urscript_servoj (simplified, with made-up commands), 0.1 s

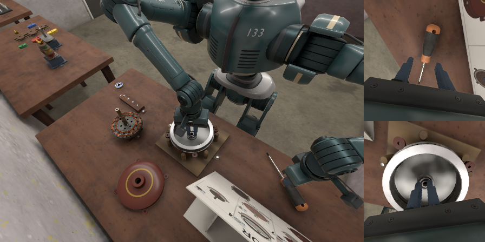R joints 119 5 -124 109 -68 54 58, 357 6 74, 1 0 -100, 50 -87 1, 14. L joints 120 86 -127 129 -92 89 97, 300 362 76, -10 6 -99, 81 -58 -12, 50. Torso joints 379. Base. Camera 604 220 623, -39 -41 -82, -64 77 -8
right: servoj([2.0734, 0.0844, -2.1711, 1.9023, -1.1924, 0.9384, 1.0153])
right: rq_move(223)
left: servoj([2.0875, 1.4998, -2.2219, 2.2488, -1.5986, 1.5582, 1.6898])
left: rq_move(139)
set_torso([0.379])
set_base([0.000, 0.000, 0.0000])

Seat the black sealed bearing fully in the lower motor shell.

right: servoj([2.0619, 0.0777, -2.1820, 1.9001, -1.2054, 0.9263, 1.0232])
